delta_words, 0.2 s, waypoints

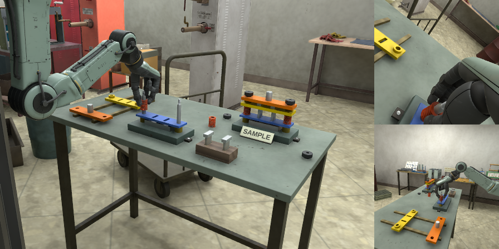R -148 396 1266, 0 100 0, 56 0 83, 19, tips 20 34 149, 31 71 149, 8 74 150, -13 52 67. Base. Camera 507, 1 36 93, 100 -4 0

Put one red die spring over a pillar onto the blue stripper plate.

R down 16 tipaway 0 close 15t500510497i499496499m500493497r500499500 B500500499
